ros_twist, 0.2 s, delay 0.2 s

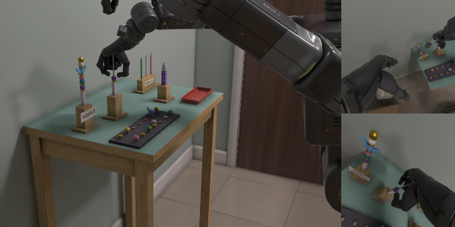R 666 -199 125, 0 0 -100, 99 -17 0, 14, tips 17 26 106, 17 68 108, 7 44 74, -10 40 66, -22 40 58. L 502 54 377, 0 0 -100, -100 0 0, 96, tips 15 12 123, 21 -106 124, 4 -106 125, -13 -107 122, -28 -104 102. Camera 155 1012 507, 24 -90 -36, -96 -26 1

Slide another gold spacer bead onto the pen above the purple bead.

right_twist: {linear: {x: -0.042, y: -0.071, z: 0.016}, angular: {x: 0.00, y: 0.00, z: 0.00}}
right_gripper: {position: 0.014}
right_thumb: {thumb_x: 0.000, thumb_y: 0.000, thumb_z: 0.000}
right_index: {index_x: 0.000, index_y: 0.000, index_z: 0.000}
right_middle: {middle_x: 0.000, middle_y: 0.000, middle_z: 0.000}
right_ring: {ring_x: 0.000, ring_y: 0.000, ring_z: 0.000}
right_little: {little_x: 0.000, little_y: 0.000, little_z: 0.000}
left_twist: {linear: {x: 0.000, y: 0.000, z: 0.000}, angular: {x: 0.00, y: 0.00, z: 0.00}}
left_gripper: {position: 0.096}
left_thumb: {thumb_x: 0.000, thumb_y: 0.000, thumb_z: 0.000}
left_index: {index_x: 0.000, index_y: 0.000, index_z: 0.000}
left_middle: {middle_x: 0.000, middle_y: 0.000, middle_z: 0.000}
left_ring: {ring_x: 0.000, ring_y: 0.000, ring_z: 0.000}
left_little: {little_x: 0.000, little_y: 0.000, little_z: 0.000}
